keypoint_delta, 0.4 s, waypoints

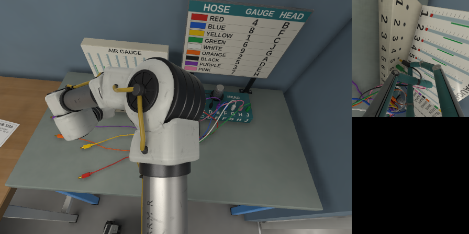R -170 592 485, 30 49 81, 28 -86 42, 33, tips 0 53 154, 7 1 199, -7 3 199. Base. Camera 692, 5 84 54, 100 -6 0

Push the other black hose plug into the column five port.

R501502502501497502498504498t500500500i487499496m514497495 B500500500
